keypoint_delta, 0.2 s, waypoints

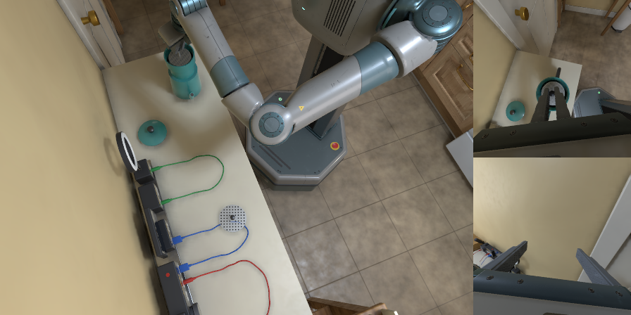R -301 485 729, -63 29 -72, -75 1 66, 128. L -177 835 676, -26 93 27, 73 0 69, 13. Base. Camera 1917, 0 94 35, 100 -1 0

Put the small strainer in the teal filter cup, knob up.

R500500500500500500500500500 L500520500497500496505500504 B500500500
